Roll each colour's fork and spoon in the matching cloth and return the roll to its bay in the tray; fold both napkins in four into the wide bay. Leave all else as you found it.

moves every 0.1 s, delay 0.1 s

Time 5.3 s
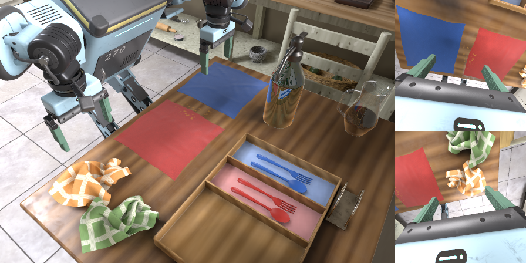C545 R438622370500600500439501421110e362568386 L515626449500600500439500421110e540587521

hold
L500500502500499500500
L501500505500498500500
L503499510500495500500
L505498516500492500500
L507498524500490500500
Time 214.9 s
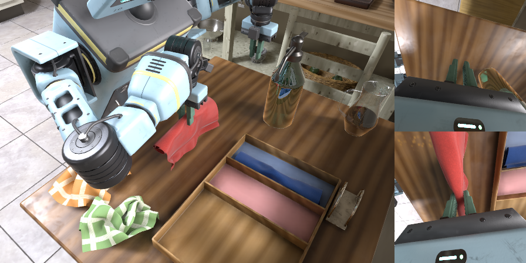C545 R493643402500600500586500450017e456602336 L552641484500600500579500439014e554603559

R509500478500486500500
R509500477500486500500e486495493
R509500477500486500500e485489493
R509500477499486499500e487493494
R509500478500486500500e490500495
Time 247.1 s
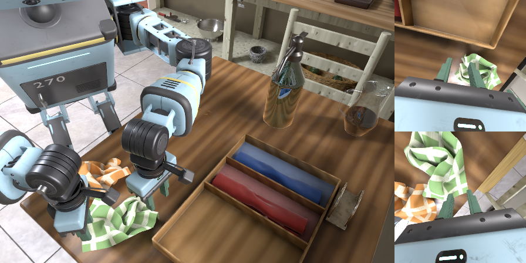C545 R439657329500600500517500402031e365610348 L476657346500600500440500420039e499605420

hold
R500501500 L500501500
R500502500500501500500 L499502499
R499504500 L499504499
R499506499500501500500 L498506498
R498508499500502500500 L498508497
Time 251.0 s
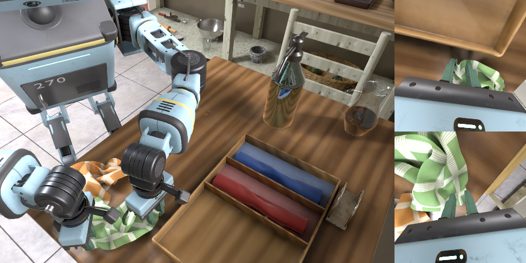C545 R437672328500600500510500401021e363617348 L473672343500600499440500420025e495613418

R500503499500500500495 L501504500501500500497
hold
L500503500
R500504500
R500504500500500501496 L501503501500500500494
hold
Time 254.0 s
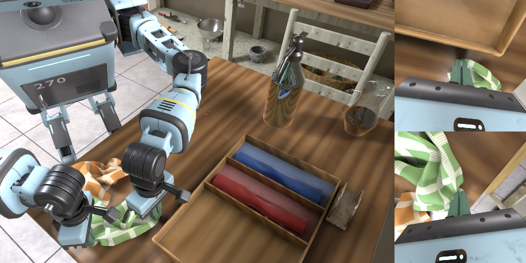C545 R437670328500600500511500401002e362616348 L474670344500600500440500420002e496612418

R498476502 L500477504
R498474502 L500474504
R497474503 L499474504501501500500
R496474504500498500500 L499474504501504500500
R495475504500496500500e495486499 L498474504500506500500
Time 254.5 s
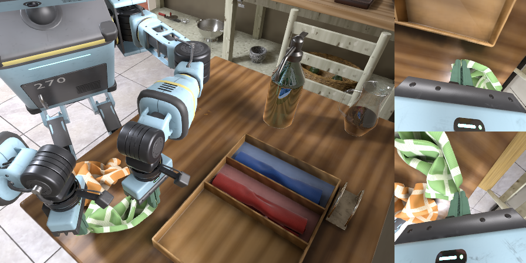C545 R436657329500600500511500401002e361610347 L473657346500600500439500420002e497606419

R494474505500495500500e496484498 L498474505500507500500
R494474506501495501500e495485500 L497475505500508500500
R494476506501495501500 L497476506501508500500
R494474506500495500500 L498473505500508500500
R493476506500495500500 L498476506501508500500
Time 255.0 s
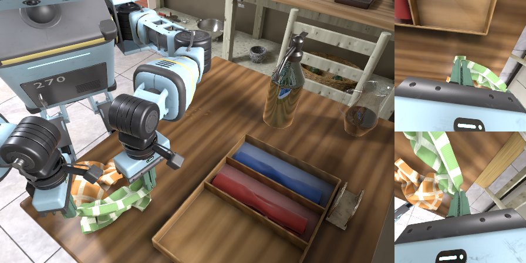C545 R433642332500600500520500402002e358602346 L472643348500600500429500429002e498598421

R494474505500494500500e496483500 L497475505501509500500
R495474505501494500500e495475501 L496475505500509500500
R495475505501495501500e495475504 L497474506500508500500
R496473505500495500500e496475504 L498472506500506500500e498479505
R496476504500495500500e498481504 L497476507500504500500e498477505
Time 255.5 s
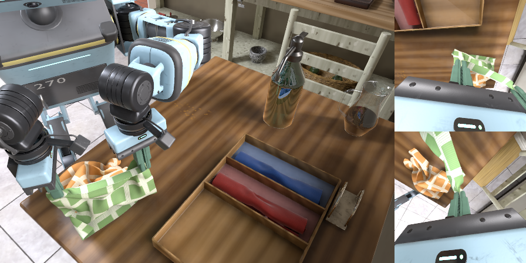C545 R429628335500600500530500404002e356592347 L470628352500600500419500442002e498592422

R497475503500496500500e498480505 L497475507500503500500e498480506
R498475503500495500500e499479506 L497475508500504500500e497480505
R498474503500495500500e500481506 L497475508500504500500e497480506
R497474503500496500500 L497474508500504500500e497484505
R498475502500496500500 L498475507500504500500e496485504
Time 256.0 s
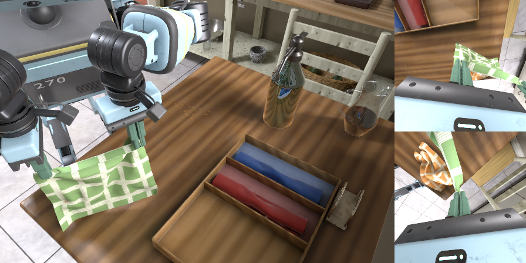C545 R428614337500600500538500408002e355581350 L469614356500600500415500448002e496580425

R498477502500495500500 L498477506500503500500e496488503
R498480502500496500500 L498480506501503500500
R498483501500497500500 L498484505501503500500
R499489501500498501500 L499489503
R499494501 L500494502
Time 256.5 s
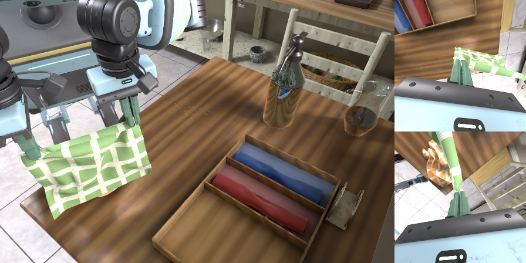C545 R427602338500600500545500411002e356575353 L467603359500600501411501454002e494574426

L500498501
R499499499
hold
hold
R500500500
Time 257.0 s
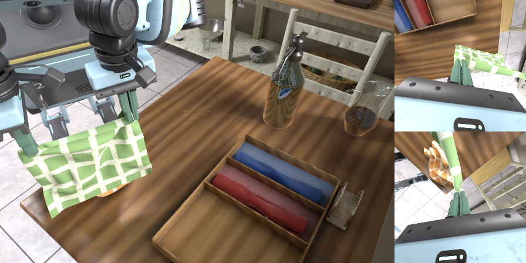C545 R426601339500600500546500411002e357575353 L467601360500600501411501454002e494573427

hold
hold
R500520500 L500519500
R501540500 L500539500
R501552499e489525488 L501551499500501500500
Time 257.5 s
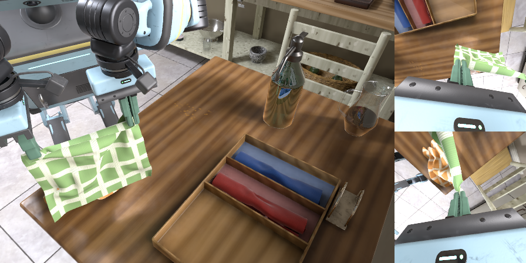C545 R426607339499600500546500411002e356576352 L467607360501600501411501454002e495575427

R500552499e489522490 L500553500
R499546501500499500500 L499546501
R500535501 L500535501
R500519500 L500519500
R500499499 L500499500
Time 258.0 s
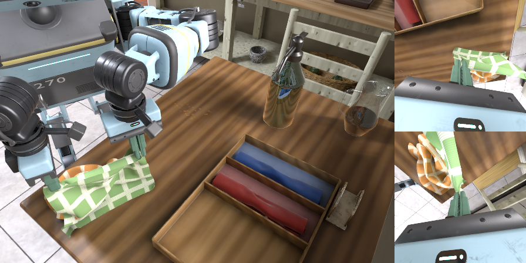C545 R427630339499600500546500411002e352589347 L467631360500600501411501454002e502587427

R500456499 L500456500e490475501
R500416500e513457517 L500415500
R499400502e520449525 L500399501
R499433502 L500434502
R500477500 L500477501
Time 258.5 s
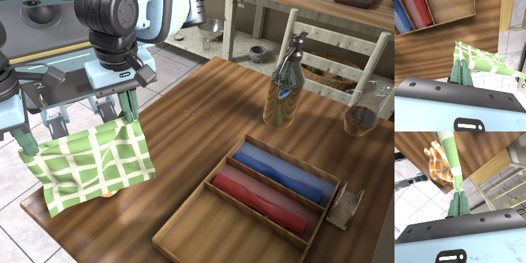C545 R427596339500600500546500411002e357574353 L467596360500600500411500454002e494573427

R501499498 L501499498
hold
hold
hold
hold
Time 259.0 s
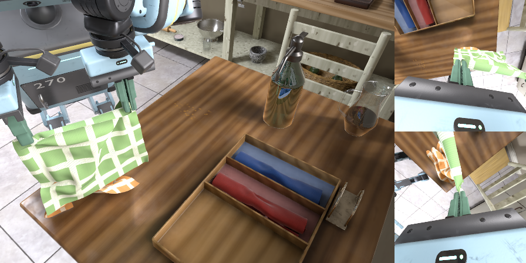C545 R427594339499600500546500411002e359571355 L467594360501600500411501454002e491570426

hold
R500501498 L501501499
hold
hold
hold
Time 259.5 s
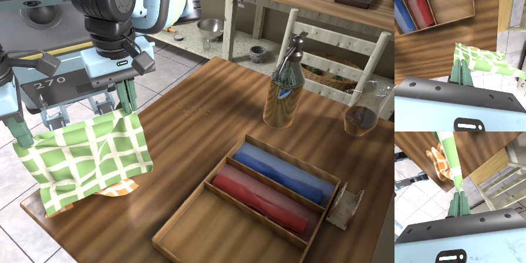C545 R427595338499600500546500411002e359571355 L467595359500600500411501454002e491570426

hold
hold
hold
hold
hold
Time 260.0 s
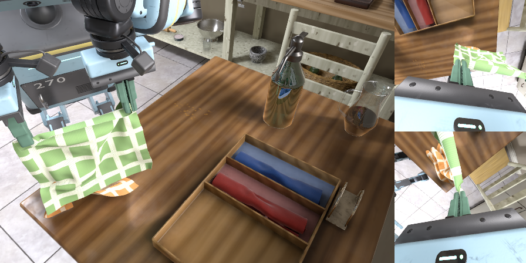C545 R427595338499600500546500411002e359571355 L467595359500600500411501454002e491570426

hold
hold
hold
hold
hold
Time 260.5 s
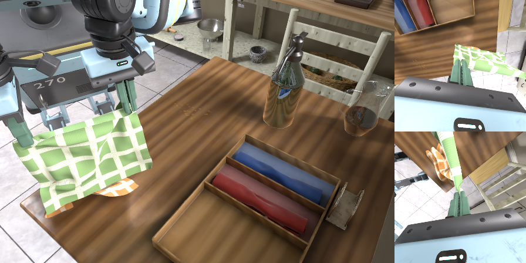C545 R427595338499600500546500411002e359571355 L467595359500600500411501454002e491570426

hold
R499501502 L499501502
R498502504499500499500 L498502504499500499500
R496504507498500499500 L497504508498500499500
R495506510498500499500 L495506511497500499500
R493508514497500498500 L493509514497500499500
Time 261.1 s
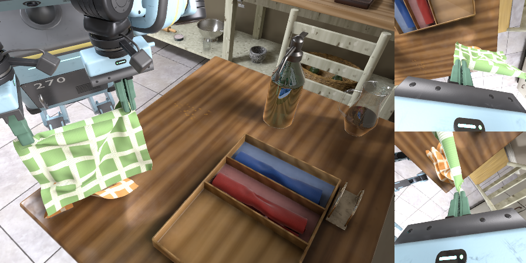C545 R426596341501600498546498411002e356572354 L466596362502600498411501454002e493570428

R491510517496500498500 L491510517496500498500
R490511519496500498500 L490511519496500498500
R490512519496500498500e481502496 L490511519496500498500
R491511519496500497500e482501497 L491511518496500498500
R491510518496500498500e484501498 L491510518496500498500
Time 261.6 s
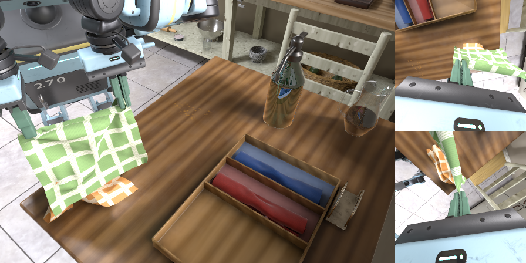C545 R420602350505599490546489412002e346574351 L461602372506599490411500454002e502572435

R492509515497500498500e488502498 L492509515497500499500
R494507512498500499500e491501499 L494507512497500499500
R496505508498500499500 L495505508
R498502505 L497502505
R499501502 L499501502500500500500
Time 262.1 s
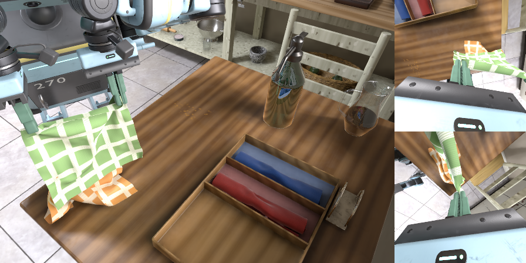C545 R417606357508598485545483412002e340574350 L457606378508599485411500454002e506573439

hold
hold
hold
hold
hold
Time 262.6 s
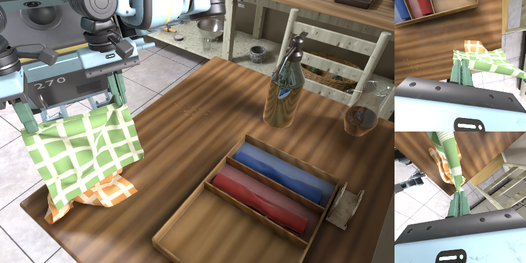C545 R417606358508599485545483412002e340574350 L457606379508599485412500453002e506573439

R500499501 L499499500
hold
hold
hold
hold
B500500501
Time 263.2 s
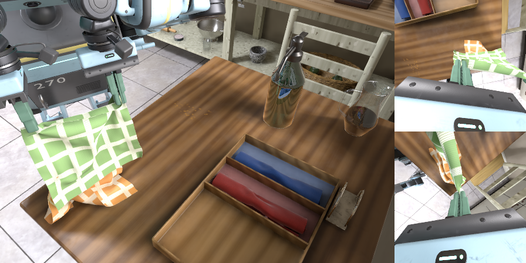C545 R417606358508599485545483412002e340574350 L457606379508599485412500453002e506573439

B497501507
B492502521
B485502537
B479503550
B474503560
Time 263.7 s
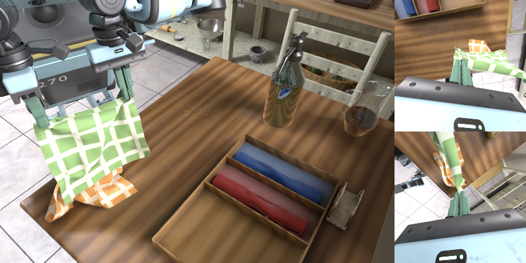C545 R423606363509599486550483415002e347574351 L462606386509599486415500448002e507573450

B472503566
B471503568
B472503567
B474503562
B478503552
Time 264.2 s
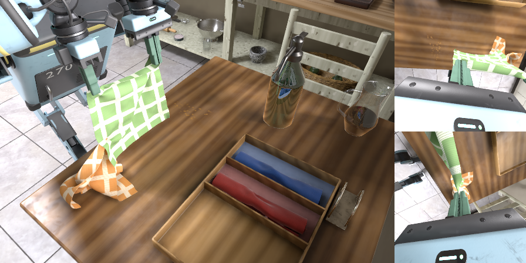C545 R443606391512599488570483430002e372574361 L474606423512599488430500429002e502573496

B484502540
B490501526
hold
hold
hold
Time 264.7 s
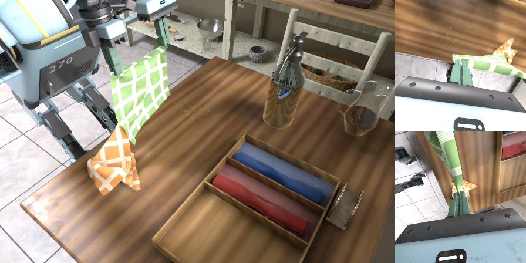C545 R450606408514598490578483440002e384574368 L477606444514598489440500420002e495573519

hold
hold
hold
hold
hold
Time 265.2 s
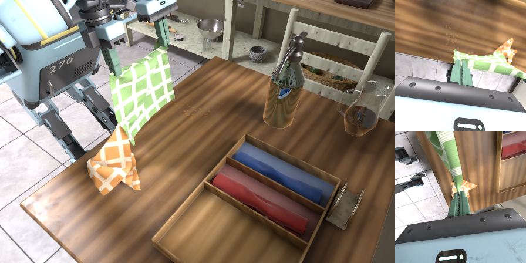C545 R450606407514598490578483440002e384574368 L477606443514599490440500420002e496573519

hold
hold
hold
hold
hold
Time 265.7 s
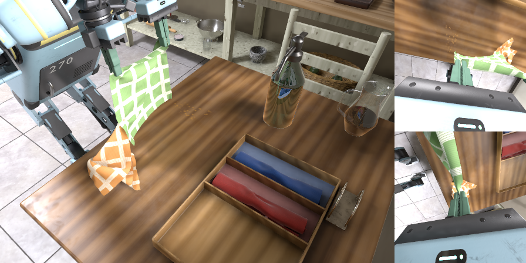C545 R450606407514598490578483440002e384574368 L477606443514599490440500420002e496573519

hold
hold
hold
hold
hold
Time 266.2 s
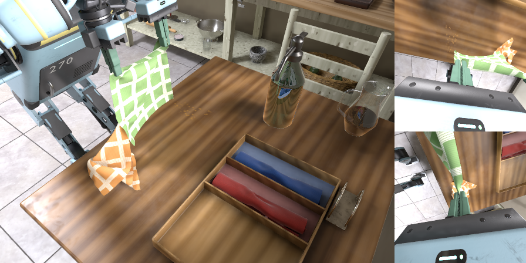C545 R450606407514598490578483440002e384574368 L477606443514599490440500420002e496573519

hold
hold
hold
hold
hold
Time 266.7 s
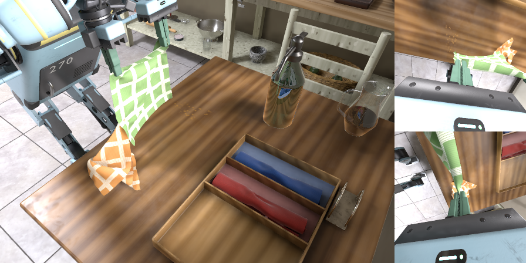C545 R450606407514598490578483440002e384574368 L477606443514599490440500420002e496573519

hold
hold
R500502500 L500502500
R500504500 L500504500
R501507499 L501507500
